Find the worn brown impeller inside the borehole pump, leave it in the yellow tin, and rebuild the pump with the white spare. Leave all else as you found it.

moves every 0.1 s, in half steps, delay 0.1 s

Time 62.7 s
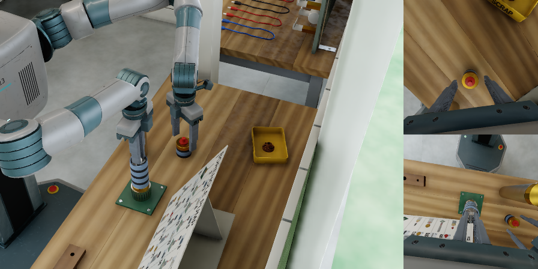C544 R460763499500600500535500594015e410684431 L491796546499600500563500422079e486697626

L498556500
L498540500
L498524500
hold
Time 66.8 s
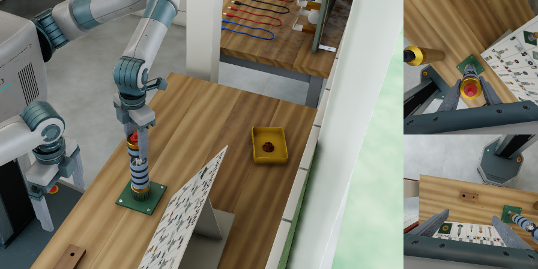C544 R423740438500600500535500594128e351684394 L460754499500600500563500422052e477667580

hold
hold
R500496504 L498498504
R501496506 L499498506
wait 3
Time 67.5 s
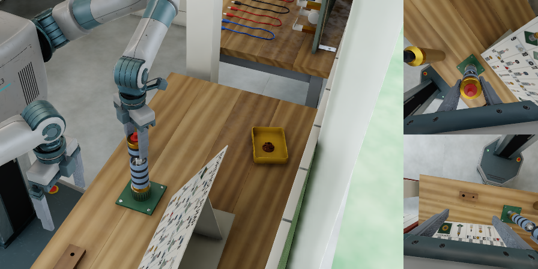C544 R423740438500600500535500594128e352684394 L460754499500600500563500422052e477668581

hold
L500510502
L500524502
L500536502
L498536502
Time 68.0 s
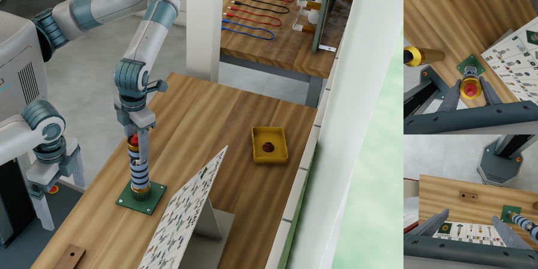C544 R423740438500600500535500594128e352684394 L460758499500600500563500422052e478669580

L498532502
L498526502
hold
hold
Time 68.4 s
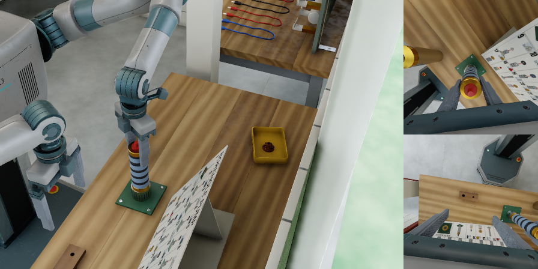C544 R423740438500600500535500594128e352684394 L460763499500600500563500422052e479672579

hold
L498498502
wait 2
L500498502500500500515
hold
